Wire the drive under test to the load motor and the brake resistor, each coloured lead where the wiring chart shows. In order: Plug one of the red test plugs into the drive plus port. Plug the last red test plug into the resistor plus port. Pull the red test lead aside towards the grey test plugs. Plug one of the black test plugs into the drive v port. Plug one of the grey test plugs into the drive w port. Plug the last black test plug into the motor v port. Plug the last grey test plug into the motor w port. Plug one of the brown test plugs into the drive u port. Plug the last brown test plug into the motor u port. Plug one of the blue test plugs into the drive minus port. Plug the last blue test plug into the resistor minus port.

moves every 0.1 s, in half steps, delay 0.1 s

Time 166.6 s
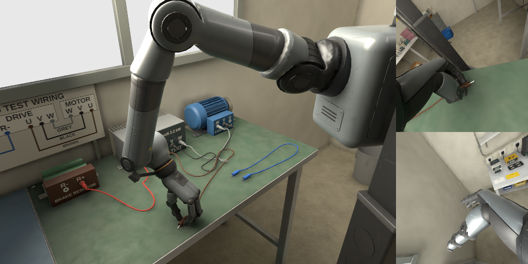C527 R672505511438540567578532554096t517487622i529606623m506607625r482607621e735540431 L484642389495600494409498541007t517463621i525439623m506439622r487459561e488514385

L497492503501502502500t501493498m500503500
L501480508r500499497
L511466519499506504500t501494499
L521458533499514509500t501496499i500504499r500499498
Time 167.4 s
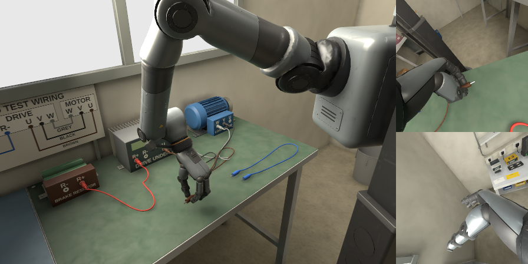C527 R671505511438540567578532553096t517487622i529606623m506607625r482607621e735540431 L493631406484599497423490563007t517464622i525440624m506440623r486457556e491508382

L559482610499554509500t501491497m500503499
L563484615501556508500t501490497i500506499m500504499
L565488621502558506500
L565490625502562506500t502489497i499507498m500505499
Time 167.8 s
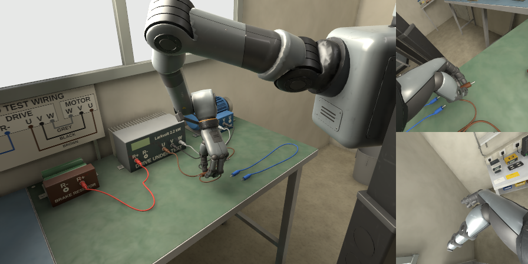C527 R671505511438540567578532553096t517487622i529606623m506607625r482607621e735539431 L507627431478598505455485588006t517463622i525440624m506440623r486457557e484520394

L566494629504564505500m500506498
L568496633504564505500i499508498e496582625
L568498633502564506500t501488496e515572635
L567498631503562508500t501490497i499507498m500504498
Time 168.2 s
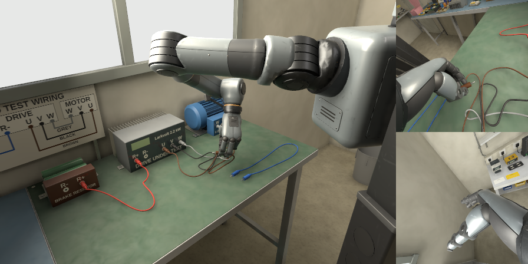C527 R671505511438540567578532553096t517487622i529606623m506607625r482607621e735539431 L521626460480597517501483598006t517463623i525441625m506441623r486457557e483537420

L566500629502560510500t501488496i499507497m500505498
L563502626502560510500t502487496i499508497
L559506621500558511500m500506498
L554508619497554514500
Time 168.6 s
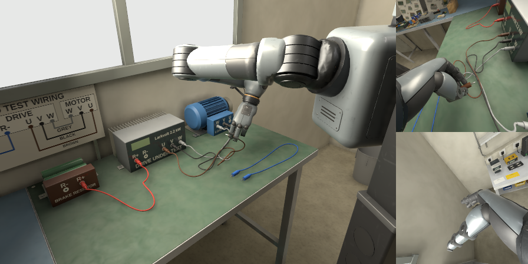C527 R671505511438540567578532553096t517487622i529606623m506607625r482607621e735539431 L535626487483595526544484588006t517463623i525441624m506441624r486457557e496547446

L549510612495548517500
L542514604495542517500e585490582
L531516591495534515500e579488565
L518516579496528512500e568500547
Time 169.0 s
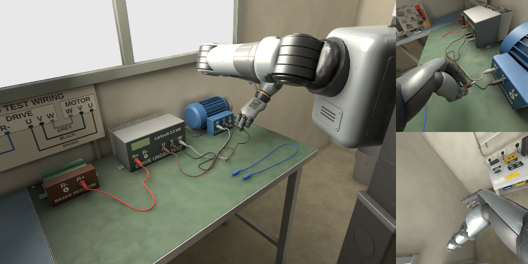C527 R671505511438540567578532553096t517487622i529606623m506607625r482607621e735539431 L545629512479594527572496569005t517463623i525441624m506442624r486457557e514547463

L508516552496516508500
L502512529499508503500
L498508513t502489496i499507498m500505498
L498504505500502500500t501491497i500506498m500503498
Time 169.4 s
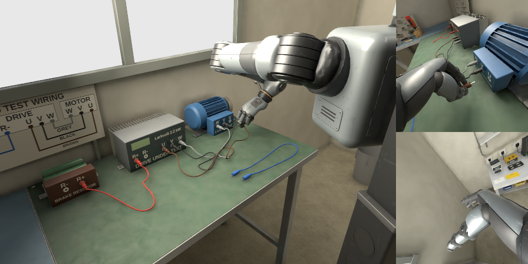C527 R671505511438540567578532553096t517487622i529606623m506607625r482607621e735540431 L546631518479594527576499564006t517463623i525441625m506442624r486457557e521548467

hold
hold
L500500500502500499500
hold
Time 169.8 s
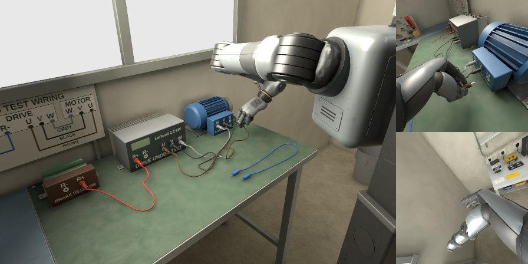C527 R671505511438540567578532554096t517487622i529606623m506607625r482607621e735540431 L546631518479594528577498564006t517464623i525441624m506441623r486457557e521548467

hold
L496502501497498497500
L494502506494496494500
L491504512490494491500
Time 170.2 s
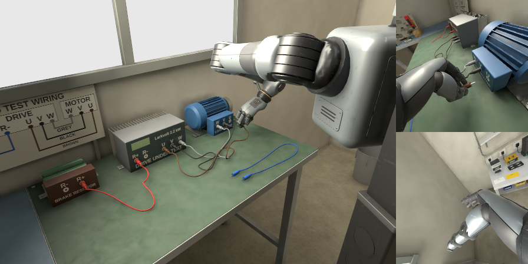C527 R671505511438540567578532554096t517487622i529606623m506607625r482607621e735540431 L545631518480595525576498565006t517464623i525441624m506441623r486457557e521548467

L488504515486492486500
L487506516484490485500
L487504516484492485500
L487504517490494489500t502490497m500505499
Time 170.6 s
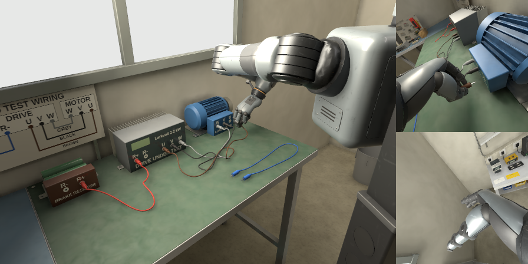C527 R671505511438540567578532554096t517487622i529606623m506607625r482607621e735540431 L543632521489599513571498570006t517464623i525441624m506441623r486457557e522550467

L485500518493496492500t502491497m500504499
L485500516
L487498516497500497500
L488500515
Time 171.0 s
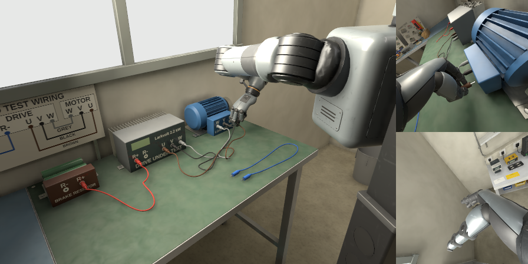C527 R671505511438540567578532553096t517487622i529606623m506607625r482607621e735540431 L540632525493599509570498571006t517464623i525441624m506441624r486457557e524551468

L490500512
L492500507
L496498506
Lt502489497m500505498
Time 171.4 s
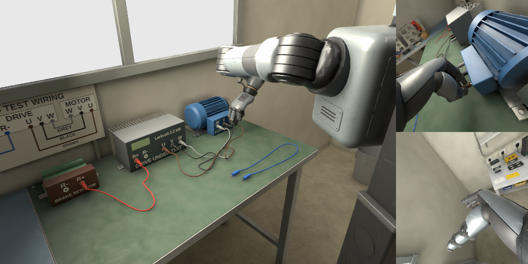C527 R671505511438540567578532554096t517487622i529606623m506607625r482607621e735540431 L539633527494599509570498571006t517464623i525441624m506441624r486457557e525551469

L497500503t502488496i499507498
Lt502486495i499508497m500506497
hold
hold
L495500504t503481493i499511496m500508496
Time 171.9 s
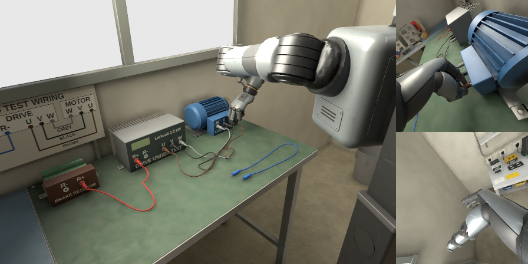C527 R671505511438540567578532554096t517487622i529606623m506607625r482607621e735540431 L539632527494599509570498571005t517463623i525441624m506442624r486457557e525551469

Lt503480492m500509496
L494500506t503479492i499512496m500510496
L493500509
L493500509
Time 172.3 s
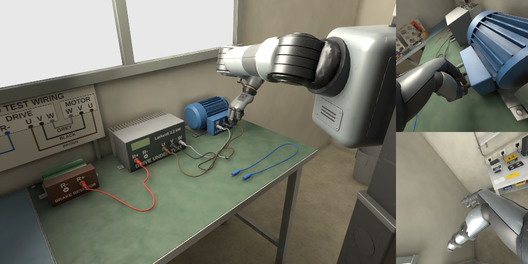C527 R671505511438540567578532554096t517487622i529606623m506607625r482607621e735540431 L538632527494599508570498571005t517462623i525441625m506442624r486457557e526551469

hold
L493502509
hold
hold
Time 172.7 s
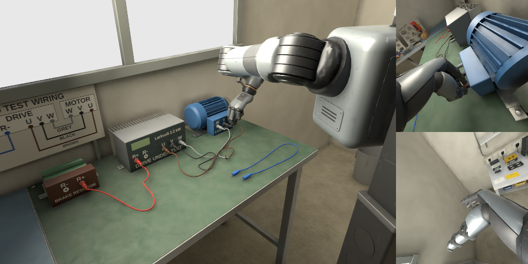C527 R672505511438540567578532554096t517487622i529606623m506607625r482607621e735540431 L538632528494599508570499571004t517462623i525441625m506441624r486457557e526551469

L496502506t505477489i499515494m500513493
L495502504t504480491i499512495m500511494
L497502503t501493498i500504499m500504499
L498502501t500501500i500499500m500499500
Lt500501500i500498500m500498500
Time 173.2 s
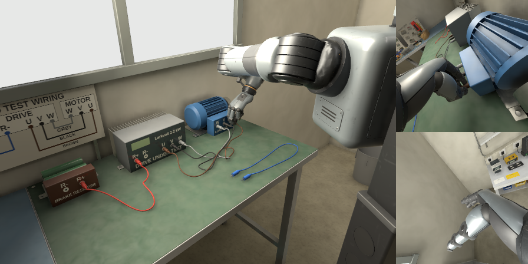C527 R671505511438540567578532554096t517487622i529606623m506607625r482607621e735540431 L538632528493599509570498571005t517463623i525441625m506441624r486457557e526551469

Lt500502500i500498500m500498500
Lt500502500i500498500m500498500
L500500500t500506500i500495500m500495500r500501502
L505500496501494502500t500506500m500494500r500501505
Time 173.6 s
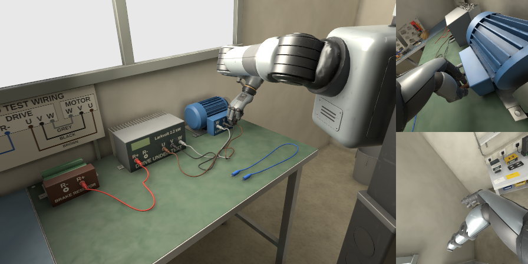C527 R671505511438540567578532554096t517487622i529606623m506607625r482607621e735540431 L538633528493599509570498571011t517465623i525438625m506438624r486457557e526551469

L508502493501488502500i500497500r500501505
L512504487501480502500t500503501m500499501r500501506
L515504484503474501500t500498501i500504500m500503501r500501506
L514502486503476501500t500496501i499506500m500505500
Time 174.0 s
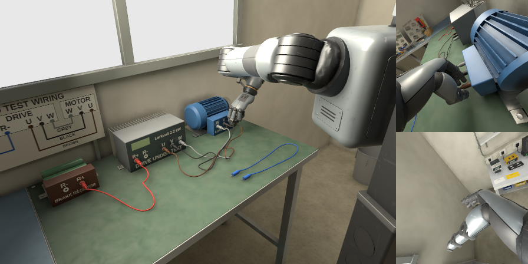C527 R671505511438540567578532553096t517487622i529606623m506607625r482607621e735540431 L540633526491599509562499579021t516471623i525434625m506433625r487459563e527553469

L509502490501482502500t500495500i499506500m500506500
L506502494t500494500i499506500m500506500
Lt500494500i499506500m500506500
L502500499500500500500i499507499m500507499
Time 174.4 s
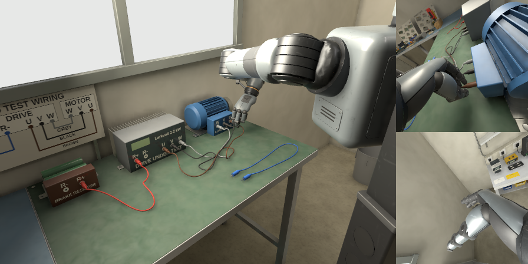C527 R671505511438540567578532554096t517487622i529606623m506607625r482607621e735540431 L541634524489599508553499585006t516464624i524443625m506440626r487460567e528554469

Lt500494500i499507500m500507499
Lt500499499i500502499m500507499
Lm500507499
L501500502m500508499
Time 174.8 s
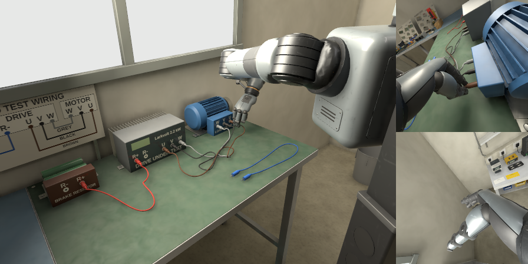C527 R671505511438540567578532554096t517487622i529606623m506607625r482607621e735540431 L541633524489599508553499585003t516464624i524445626m506444626r487460567e528554469

Lm500508499
L498498505t502487496i499507498m500507496r500500499
L495498510t504475490i499513495m500512492r500500497
L492498514t505466484i499518492m500516489
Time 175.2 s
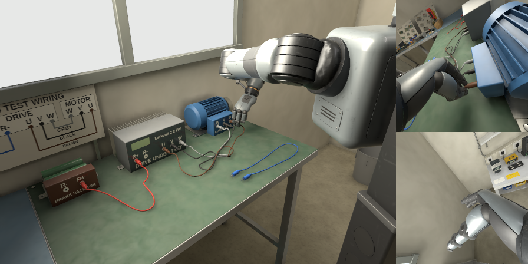C527 R671505511438540567578532554096t517487622i529606623m506607625r482607621e735540431 L541633524489599508553499585000t516463623i524445625m506448626r487460566e528554469

L489498517r500500497
L487498522502498499500m500515491r500500497
L484500525504500499500i498520492r500500497
L482500526509500495500r500500497
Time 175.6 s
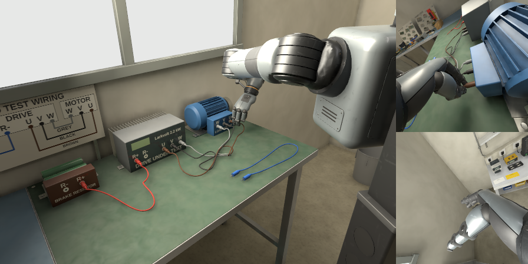C527 R672504510438539568578532554096t517487622i529606623m506607625r482607621e735540431 L541633525490599507553499585000t514459622i524443626m506448625r487459561e530554470

L482500526512500491500t507470485r500500497
L485500524513500489500i498522490m500516490
L485500524515500488500i498523490r500499498
L488502526r500499498
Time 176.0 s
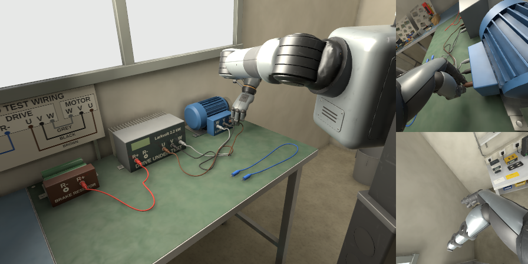C527 R671504510438539567578532554096t517487622i529606623m506607625r482607621e735540431 L540633526497599513551490585000t514457622i524442626m506447624r487459559e524553467

L489502528504502501500m500517491
L489500528497502510500r500499499
R498504511 L489500529493502515500
L489500529493502515500r500499499
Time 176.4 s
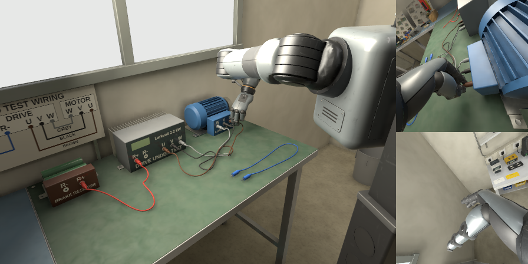C527 R671504510438539568578532554096t517487622i529606623m506607625r482607621e735540431 L540633526495599511552493585000t514457622i524441626m506447624r487458557e528554469

L489498528495502510500
R494504513 L486498526500502506500
hold
hold
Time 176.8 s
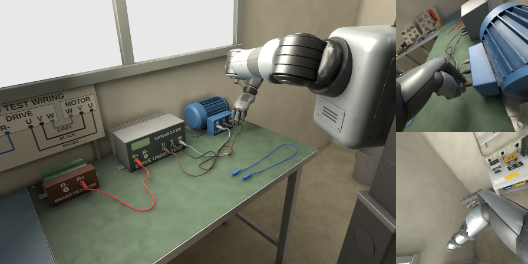C527 R672504510438539568578532554096t517487622i529606623m506607625r482607621e735540431 L540633526490599506552500585000t514456622i525441627m506447625r486457556e532555471

hold
L489500521
L491500516
L497500510
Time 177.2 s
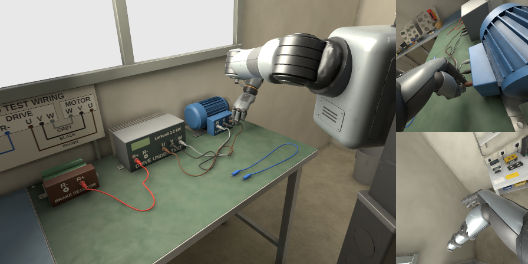C527 R672504510438539568578532554096t517487622i529606623m506607625r482607621e735540431 L541633526490599507552500585000t514456622i525441627m506447625r486457556e532554470

L503500503t507473486
L504500501t505483491i499517493m500510494r500501503
L506500500t503501499i500503497m500497498r500501505
Lt502515502i501490500m500487500r500503507
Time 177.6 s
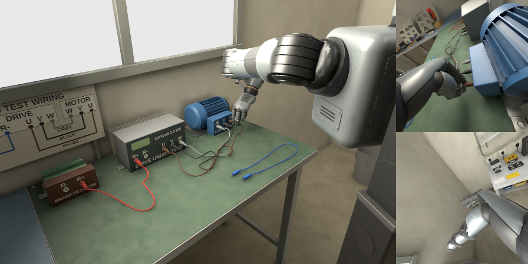C527 R671505511438540567578532554096t517487622i529606623m506607625r482607621e735540432 L541634526489599508553499585000t516458622i525440626m506444624r487458560e530554470

L506498500t502517502i501490499m500486500r500502507
L504494499t501516502i501493499m500488500r500500506
L501490496t500507500i500498499m500495500r500500503
L504482492t500501500i500501500m500500501
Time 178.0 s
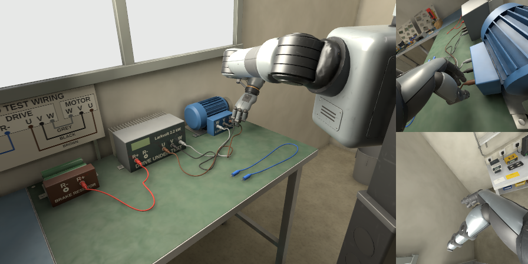C527 R672505511438540567578532553096t517487622i529606623m506607625r482607621e735540431 L542632525489599508553499585026t517474624i525432625m506431624r487460566e529553470

L504474488502498499500t500501500i500499500m500500501
L507470474506492500500
L511470455510484498500e448478481
L511476430514474497500m500500499e430476466
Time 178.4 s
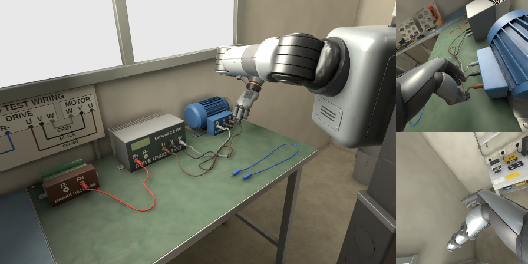C527 R671505511438540567578532554096t517487622i529606623m506607625r482607621e735540431 L544627520489599512548495588027t517475624i525432625m506432625r487460566e521549467

L506482411517464494500e416478450
L499492392518452491500
L492496379515444488500
L485500371508438486500
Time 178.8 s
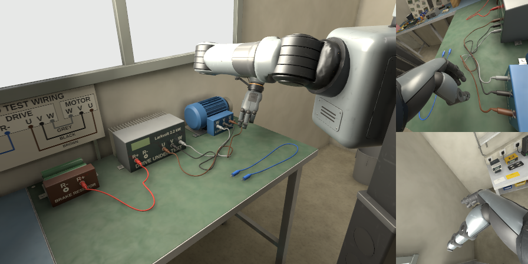C527 R671505511438540567578532554096t517487622i529606623m506607625r482607621e735540431 L543624499488597522517481597027t517475624i525431625m506432624r487460566e502546453

L482502368502436487500
L478508370493434488500
L478512374489434487500
L476516381487438488500
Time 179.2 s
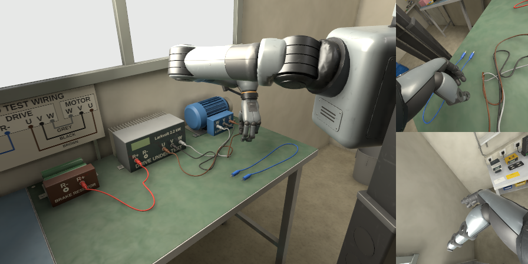C527 R671505511438540567578532554096t517487622i529606623m506607625r482607621e735540431 L538625468488599513464484592027t517475624i525431625m506432624r487460566e487543430

L475520390485444488500
L478524404484452491500
L480526422487460494500
L485522448490474497500
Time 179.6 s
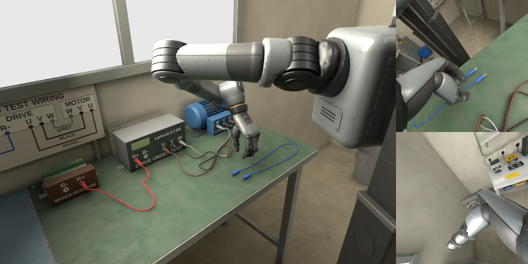C527 R671505511438540567578532554096t517487622i529606623m506607625r482607621e735540431 L534630450491600501437494578027t517475624i525431625m506432624r487460566e482537412

L492516471493486498500
L498508488
hold
hold
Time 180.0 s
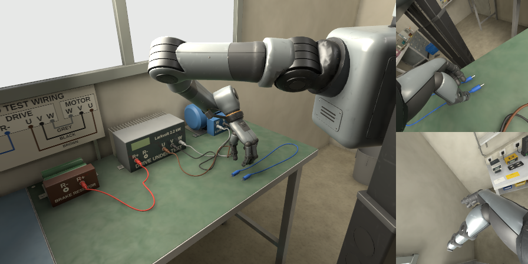C527 R671505511438540567578532553096t517487622i529606623m506607625r482607621e735540431 L533632446492600497432497574027t517475624i525431625m506432624r487460566e482537410

hold
L497506497t500498500i500501500
L494512494t500493498i500503499m500503499r500499499
L488518490t500498500i500501500m500501500r500499500
L484524487t500493498i500503499m500503499r500500499
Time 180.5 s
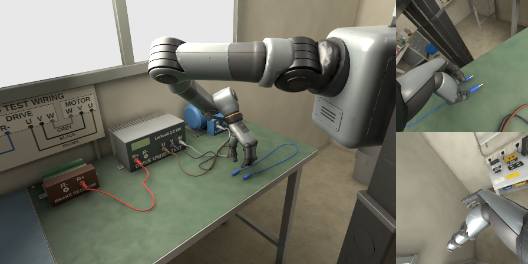C527 R671505511438540567578532553096t517487622i529606623m506607625r482607621e735540431 L532634445492600497433497574021t517471623i525433624m506433624r487459566e482537409

L487530488t501490498i500505499m500504499r500500497
L493534492t500501501i500501501m500501501r500500501
L497532497t500504501i500498501m500498501
L500526500t500499500i500501500m500502500r500500501
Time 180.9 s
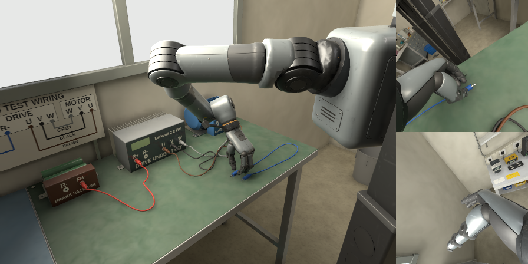C527 R671505511438540567578532554096t517487622i529606623m506607625r482607621e735540431 L530641443492600497433497574017t517468623i525435625m506435624r487460566e482540410

L500518500t500501500i500501500m500501500r500500501
L500514500t500495499i500504499m500502500r500500499
L499514503t500492498i500504499m500502500r500500497
Lt501488497i500505499m500503500
